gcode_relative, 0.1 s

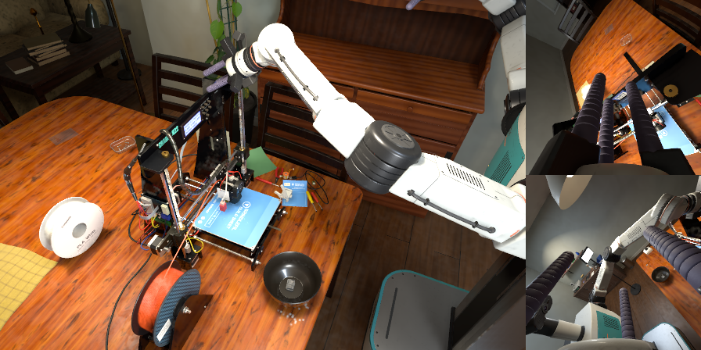R 492 -141 749, 19 98 -7, 98 -19 2, 116. L 920 88 492, 82 1 -58, -31 -84 -45, 37. Camera 406 848 1003, 30 -65 -70, -91 -42 0

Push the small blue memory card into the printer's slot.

T2 G91 G1 X-0.1 Y-0.4 Z0.1 A0.0 B0.0 C0.0 S43.4
